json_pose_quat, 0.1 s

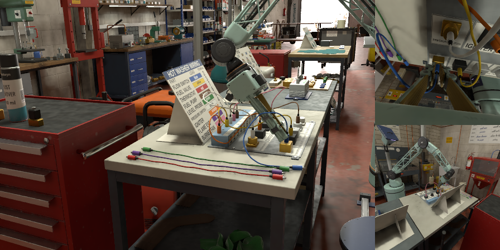R 650 -309 924, -11 60 -79, -97 -23 -4, 13. Base. Camera 1791 190 1315, -75 -59 -28, -61 79 -3
{"arm": {"position": [0.650, -0.309, 0.924], "rotation": [0.216, -0.746, 0.582, 0.242], "gripper": 0.013}, "base": [0.000, 0.000, 0.000]}

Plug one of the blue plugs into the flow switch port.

{"arm": {"position": [0.649, -0.311, 0.925], "gripper": 0.026}}
